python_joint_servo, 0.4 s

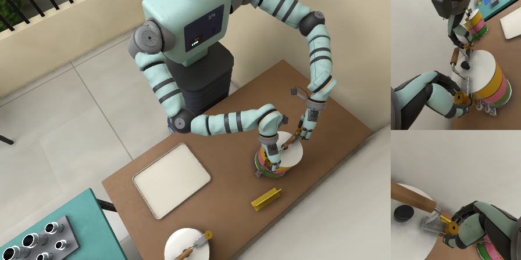R joints 61 21 -40 78 56 -116 106, 608 -101 206, 0 0 -100, 92 -40 0, 33, tips 13 16 104, 18 62 105, 3 61 105. L joints 70 41 -60 78 90 -62 20, 596 82 208, 0 -1 -100, -70 71 -1, 32, tips 13 -17 105, 18 -62 105, 3 -62 105. Torso joints 291. Base. Camera 660 -436 1020, -37 22 -90, 61 79 -6
right.servo_j([1.070, 0.370, -0.697, 1.366, 0.978, -2.023, 1.854])
right.gripper.move(0.033)
right.move_thumb(0.013, 0.016, 0.104)
right.move_index(0.018, 0.062, 0.105)
right.move_middle(0.003, 0.061, 0.105)
left.servo_j([1.227, 0.716, -1.049, 1.367, 1.578, -1.091, 0.354])
left.gripper.move(0.032)
left.move_thumb(0.013, -0.017, 0.105)
left.move_index(0.018, -0.062, 0.105)
left.move_middle(0.003, -0.062, 0.105)
torso.move(0.291)
base.move(0.000, 0.000, 0.000)

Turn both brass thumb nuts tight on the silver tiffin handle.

right.servo_j([1.031, 0.543, -0.708, 1.451, 1.109, -1.548, 1.070])
right.move_middle(0.003, 0.061, 0.106)
left.servo_j([1.286, 0.681, -1.158, 1.496, 1.219, -1.369, 1.391])
left.gripper.move(0.033)
